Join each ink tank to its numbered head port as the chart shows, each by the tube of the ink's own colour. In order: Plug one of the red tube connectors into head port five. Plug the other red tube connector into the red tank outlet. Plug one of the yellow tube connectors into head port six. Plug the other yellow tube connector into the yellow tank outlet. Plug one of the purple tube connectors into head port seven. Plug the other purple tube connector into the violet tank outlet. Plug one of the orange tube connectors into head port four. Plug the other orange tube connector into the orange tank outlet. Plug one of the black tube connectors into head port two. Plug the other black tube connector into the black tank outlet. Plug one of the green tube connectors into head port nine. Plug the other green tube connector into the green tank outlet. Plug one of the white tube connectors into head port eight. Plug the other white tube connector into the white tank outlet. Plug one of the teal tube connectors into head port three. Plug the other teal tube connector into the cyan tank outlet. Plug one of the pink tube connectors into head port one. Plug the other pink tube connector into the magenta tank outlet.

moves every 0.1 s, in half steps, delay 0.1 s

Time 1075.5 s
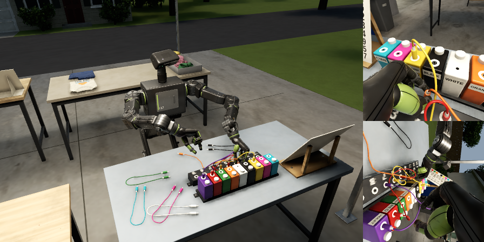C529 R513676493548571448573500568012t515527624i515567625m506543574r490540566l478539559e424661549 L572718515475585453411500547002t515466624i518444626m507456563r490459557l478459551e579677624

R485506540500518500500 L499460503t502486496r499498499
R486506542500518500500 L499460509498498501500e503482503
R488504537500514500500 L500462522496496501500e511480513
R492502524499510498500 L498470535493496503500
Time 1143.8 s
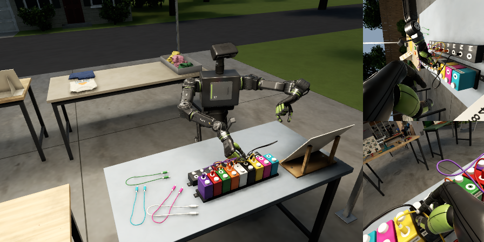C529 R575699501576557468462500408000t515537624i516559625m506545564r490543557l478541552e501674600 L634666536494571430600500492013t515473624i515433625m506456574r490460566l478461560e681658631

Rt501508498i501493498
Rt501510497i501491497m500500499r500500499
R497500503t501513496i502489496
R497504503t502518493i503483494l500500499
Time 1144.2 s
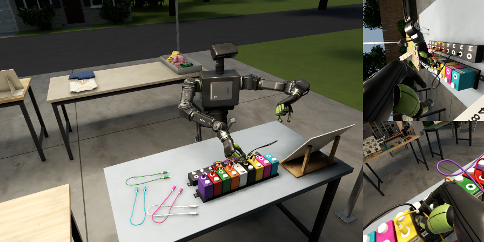C529 R575699501576557468462500408000t515537624i516559625m506545564r490543557l478541552e501674600 L634666536494571430600500492013t515473624i515433625m506456574r490460566l478461560e681658631

R496506501t502522491i503480492
R496506501t503524489i504477490
R499508503t503527488i505475488
R499504503t503519491i504482491r500501499
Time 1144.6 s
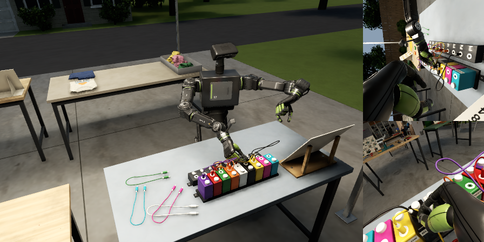C529 R575700501576557468462500408000t515544622i517553623m506545563r490543556l478541551e501675600 L634666536494571430600500492013t515473624i515433625m506456574r490460566l478461560e681658631

R499500503t502515494i503486494
Rt500493502i500503502m500499511r500497510l501498509
Ri499502502
Ri498501502
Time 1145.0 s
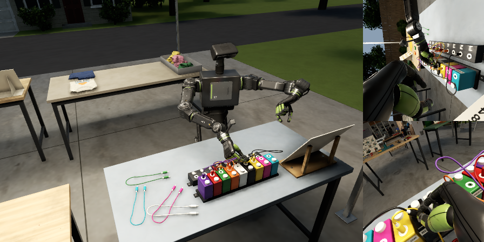C529 R575701501576557468462500408000t515541623i518554624m506543569r490541561l479540556e501675600 L634666536494571430600500492013t515473624i515433625m506456574r490460566l478461560e681658631

Ri499498501l500500502
Ri500496500
Ri501495499
Rt500507498i501492497r500500499l500500499
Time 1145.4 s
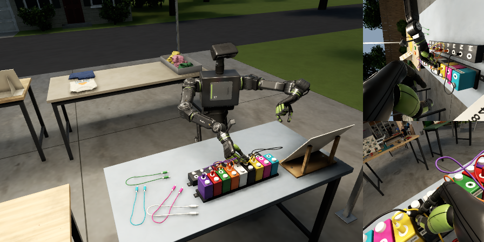C529 R575701501576557468462500408000t515537624i516552626m506544574r490540566l479539560e501675600 L634666536494571430600500492013t515473624i515433625m506456574r490460566l478461560e681658631

Rm500500498r500501498l500500498
Rt501507498
R500498504t501507498i501494498m500500497r500501498l501500498
Rt501508498m500500497r500500497l501501498
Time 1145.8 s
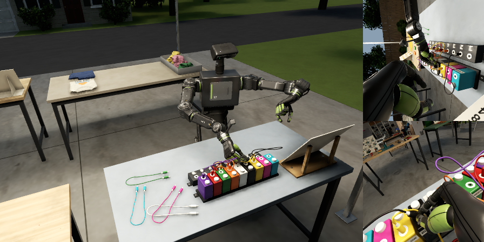C529 R575701501576557468462500408000t515539624i517550625m506544572r490541564l478539558e501675600 L634666536494571430600500492013t515473624i515433625m506456574r490460566l478461560e681658631

Rt501509498i501492497m500500497l501501498
Rt501510497i502490496m500500497r500500497l500500498
Rt501511496i502489495m500500497r500500497l500500498
Rt502512496i503487495m500500497l500500498
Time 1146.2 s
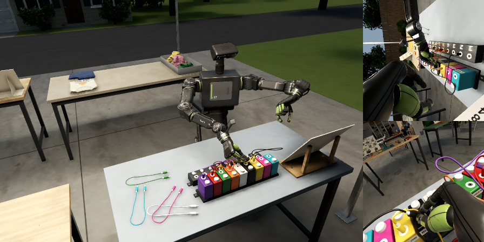C529 R575701501576557468462500408000t515540624i517550625m506544568r490541561l479540555e501675600 L634666536494571430600500492013t515473624i515433625m506456574r490460566l478461560e681658631

Rt502513495m500500497r500501497l500501498
Rm500500497l500501498
Rt501514494i498486493m500501498r500501498l500501498
Rt501516494i497485493m500501498r500501498l500501498
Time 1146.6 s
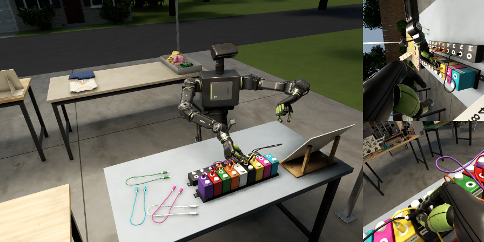C529 R575701501576557468462500408000t516541623i523548625m506544564r490542558l478541553e501676600 L634666536494571430600500492013t515473624i515433625m506456574r490460566l478461560e681658631

Rt502517493i499483492
Rt504518493i502481491
Rt504519492i502480490l501500500
Rt505521491i504479489m500500501r500500501l501500501
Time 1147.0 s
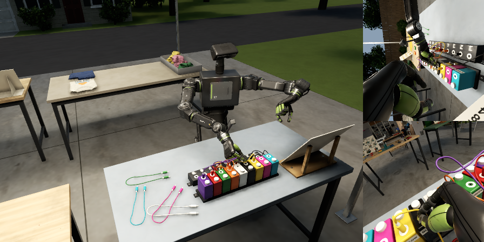C529 R575701501576557468462500408000t513541623i517549625m506545563r490542556l478542551e501675600 L634666536494571430600500492013t515473624i515433625m506456574r490460566l478461560e681658631

Rt505522491i504478489
Rt506523490i504478488l500499501
Rt506524490i504477488
Rt507524489i505476487
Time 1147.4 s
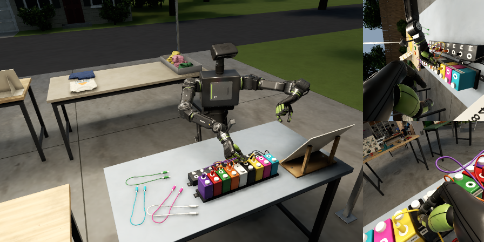C529 R575701501576557468462500408000t511541623i517548625m506545564r490542557l478541552e501675600 L634666536494571430600500492013t515473624i515433625m506456574r490460566l478461560e681658631

Rt507525488i505475486
Rt507526487i505474485l500501499
Rt508527487i506473485r499501499
Rt508525488i505475486
Rt507512495i502489494m500499503r500499502l501500501
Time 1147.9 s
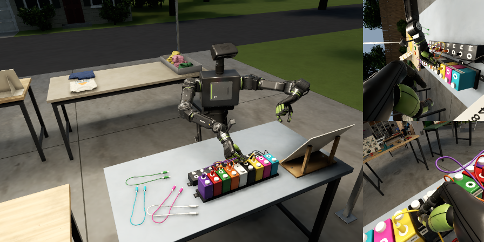C529 R575701501576557468462500408000t510543623i518547624m506545564r490543557l478542551e501675600 L634666536494571430600500492013t515473624i515433625m506456574r490460566l478461560e681658631

Rt506494500i499509500m500498507r500498507l501498505
Rt505485502i497519501m500499509r500499505
Ri497519501r500499506
Ri498518501m500500502r500499503l500500502
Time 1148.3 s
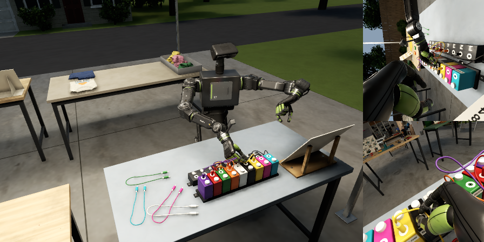C529 R575701501576557468462500408002t515533624i516558624m506543572r490541562l479540556e501675600 L634666536494571430600500492013t515473624i515433625m506456574r490460566l478461560e681658631

Ri498513500m500500501r500499503l500500502
hold
Rl500500502
Ri499505502
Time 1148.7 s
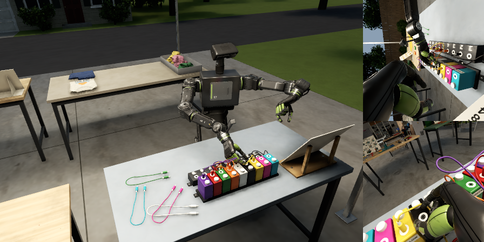C529 R575701501576557468462500408014t515527625i515569624m507543574r490540566l478540558e501675600 L634666536494571430600500492013t515473624i515433625m506456574r490460566l478461560e681658631

hold
Ri499503502l501499501
R491494504i499502501
R479484508500498500500i499501500
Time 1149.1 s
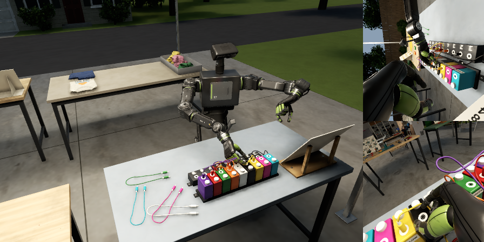C529 R575701501576557468462500408014t515527625i515570626m507543574r490540566l479539560e501676600 L634666536494571430600500492013t515473624i515433625m506456574r490460566l478461560e681658631

R469472514501494502500
R464462522505492507500i499501500e461468504
R466456534506488515500i500499500e459454505
R475454546507486523500i500497500
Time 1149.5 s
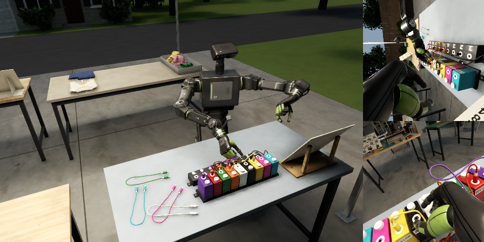C529 R569695505575560473466500406014t515527625i514570626m507543574r490540566l479539560e494672601 L634666536494571430600500492013t515473624i515433625m506456574r490460566l478461560e681658631

R487456556509486529500i501497500
R512458570509486529500
R537468580507488525500i500498500
R555478582505494519500
